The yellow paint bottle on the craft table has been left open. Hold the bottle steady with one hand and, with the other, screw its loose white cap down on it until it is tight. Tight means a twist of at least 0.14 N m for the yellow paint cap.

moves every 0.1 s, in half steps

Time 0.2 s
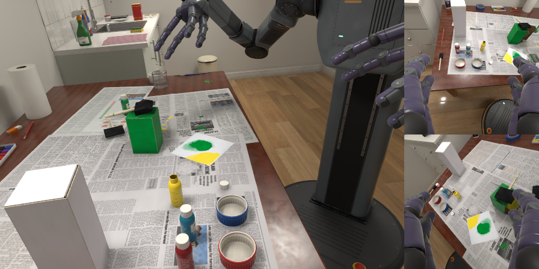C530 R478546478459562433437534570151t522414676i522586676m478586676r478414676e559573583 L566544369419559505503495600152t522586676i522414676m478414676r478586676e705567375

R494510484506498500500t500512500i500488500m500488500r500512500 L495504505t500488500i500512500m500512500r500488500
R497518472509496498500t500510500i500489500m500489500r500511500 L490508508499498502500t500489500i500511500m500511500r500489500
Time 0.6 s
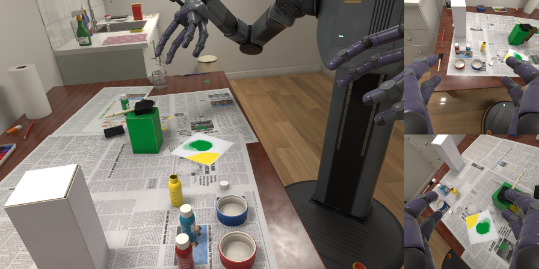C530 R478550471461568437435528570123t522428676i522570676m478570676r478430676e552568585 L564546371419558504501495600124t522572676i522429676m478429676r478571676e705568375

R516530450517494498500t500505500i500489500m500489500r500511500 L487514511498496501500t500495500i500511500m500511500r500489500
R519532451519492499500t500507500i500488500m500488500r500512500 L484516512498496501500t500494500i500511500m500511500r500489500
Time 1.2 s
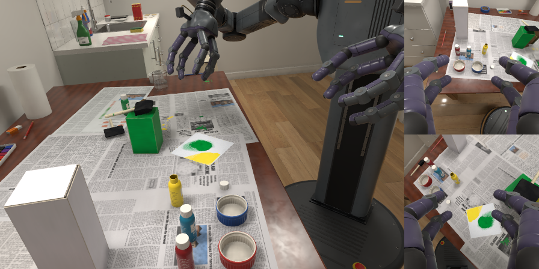C530 R487562456468581450430516570087t522443676i522549676m478549676r478451676e533553584 L559551375418557498496497600089t522558676i522451676m478451676r478549676e703570376

R537532462519490497500t500509500i500488500m500488500r500512500 L484514512498496501500t500491500i500512500m500512500r500488500
R537532462520490495500t500509500i500488500m500488500r500512500 L485514510498494501500t500491500i500505500m500505500r500495500
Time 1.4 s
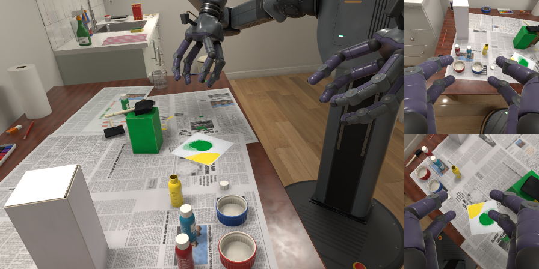C530 R490564453470584454428512568077t522447676i522543676m478543676r478457676e526547581 L557552376418557497495497600079t522554676i522456676m478456676r478544676e702570376

R538532461521490493500t500511500i500495500m500495500r500505500 L484516512499494504500t500490500i500504500m500504500r500496500
R534534459522488494500t500512500i500495500m500495500r500505500 L484514512499494504500t500489500
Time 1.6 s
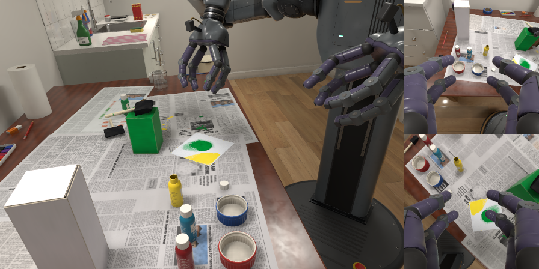C530 R495569448475589462425507566063t522455676i522537676m478537676r478463676e518539577 L555554377417555494492498600068t522546676i522459676m478459676r478541676e701571376

R532534457522486494500t500512500 L484514512498494501500t500498499i500508499m500508499r500492499
R529534456521486493500t500502500i500492499m500492499r500508499 L482514512498494501500t500492498i500517496m500517496r500483496
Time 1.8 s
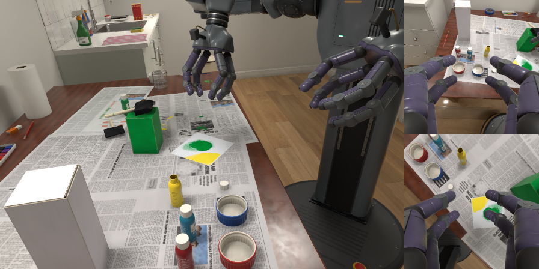C530 R499573444479592469422503562053t522463676i522535676m478535676r478465676e510529571 L553556378417555492489499599061t522543676i522463676m478463676r478537676e700572376

R527536455521488491500t500508498i500483496m500483496r500517496 L484516514499494504500t500496499i500504499m500504499r500496499
R525538455521488491500t500503500i500501500m500501500r500499500 L484514514499494504500t500498501i500494501m500494501r500506501
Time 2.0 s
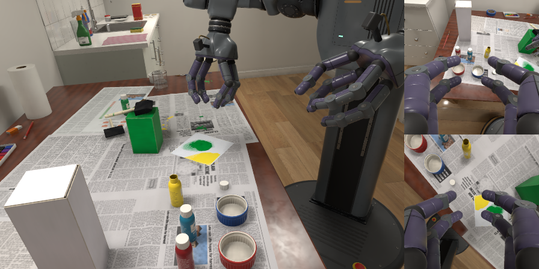C530 R502578439482595476419500559041t522466675i522526674m478526674r478474674e503518563 L551557380416554490487499599051t522539675i522469674m478469674r478531674e699574377

R523540454521486491500 L484514512499494502500t500501501i500490502m500490502r500510502
R520542456520486489500t500499501 L485514510498494501500
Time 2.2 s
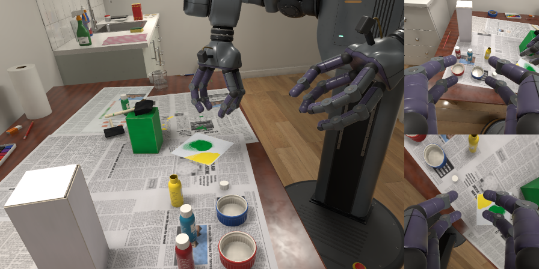C530 R505582434487598483416498555048t522466676i522533676m478533676r478467676e499507552 L549559381416553487485499599059t522540676i522462676m478462676r478538676e697575377

R518544457520486489500 L484516512497494503500
R517546461517486490500e481446402 L484514514499494504500e486520513
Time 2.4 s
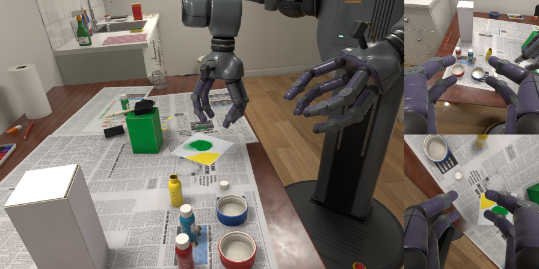C530 R507587430491599491414497550050t522466676i522534676m478534676r478466676e496500541 L547561382416552485482500598060t522540676i522461676m478461676r478539676e696576377

R516548463517488490500e491444402 L486514515499494504500e484522512
R514548462515488490500e498450400 L486514513497494503500e485518508
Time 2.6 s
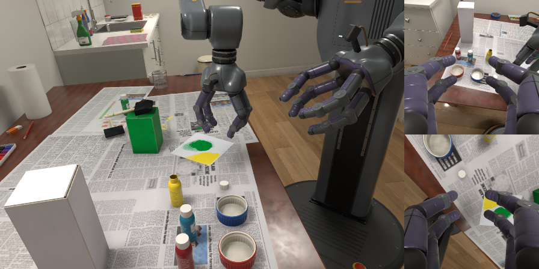C530 R509593426495600498411496546050t522466676i522535676m478535676r478465676e495494529 L546562384416551483480500598060t522540676i522461676m478461676r478539676e694579379

R509550465515488490500e499474406 L484514512497494503500e483516508
R506554469513488489500 L482514512499494504500e482514512
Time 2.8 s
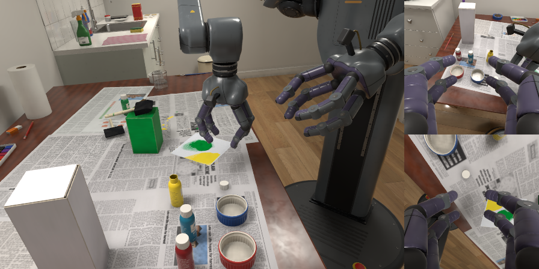C530 R510598423499600504409497542050t522466676i522535676m478535676r478465676e495490518 L544564385415549480478501597060t522540676i522461676m478461676r478539676e692581380

R504558472513490491500 L481514516499492502500
R501558475511492491500 L484514514497492503500
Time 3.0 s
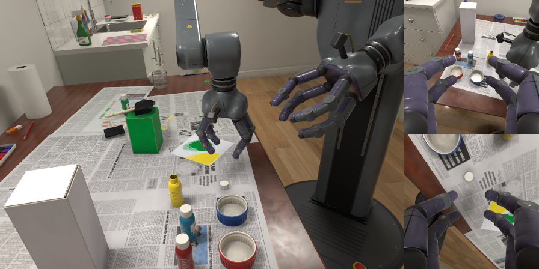C530 R510605420502600509408498538050t522466676i522535676m478535676r478465676e494491509 L542565386416549477475501597060t522540676i522461676m478461676r478539676e690583381

R499556479510492492500 L486514513497494503500
R498552485508494494500 L489512511499494504500
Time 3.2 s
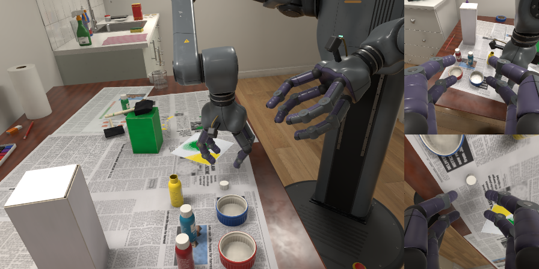C530 R510611418504599514406499535050t522466676i522535676m478535676r478465676e494494502 L540567387416547475473502596060t522540676i522461676m478461676r478539676e689584382

R496544491503496497500 L489508511
R495536495 L489508509499496502500
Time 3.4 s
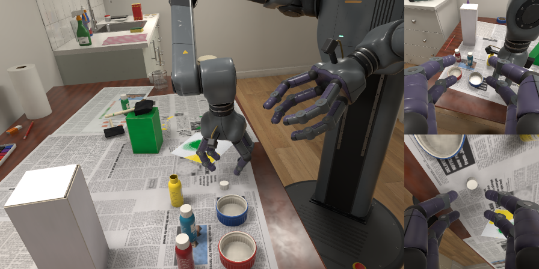C530 R510616417505599515406500534050t522466676i522535676m478535676r478465676e494496498 L539568388415546474471501596060t522540676i522461676m478461676r478539676e687586383

R495526496 L492506506
R497516497 L497504503
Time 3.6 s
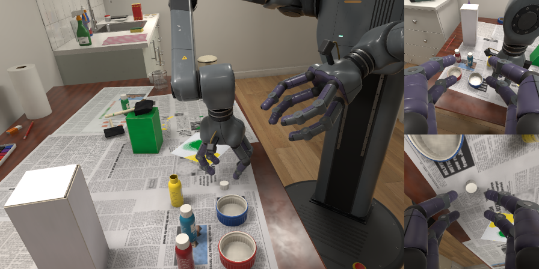C530 R509618416505599515406500534050t522466676i522535676m478535676r478465676e494498497 L538568389416546473470502595060t522540676i522461676m478461676r478539676e686587384

hold
hold
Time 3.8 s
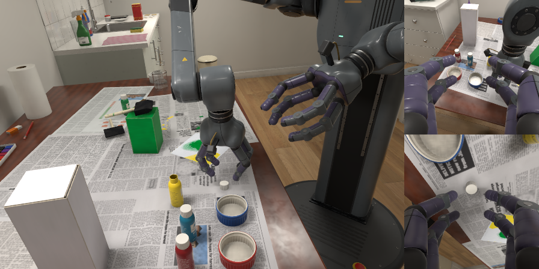C530 R509619416505599515406500534050t522466676i522535676m478535676r478465676e494498496 L538569389416546473470502595060t522540676i522461676m478461676r478539676e686587384

hold
R499502502t500501500i500499500m500499500r500501500 L499500502
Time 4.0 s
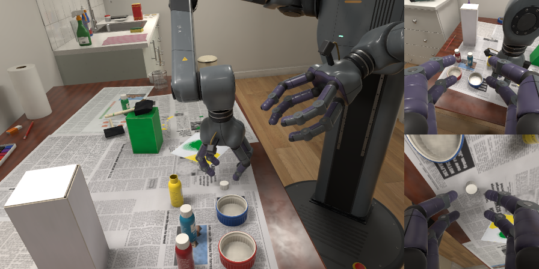C530 R509619416505599514406500534050t522466676i522535676m478535676r478465676e494498496 L538569389416546473470502595060t522540676i522461676m478461676r478539676e686587384

R501510502498500501500t500505500i500495500m500495500r500505500
R501518502493500502500t500505500
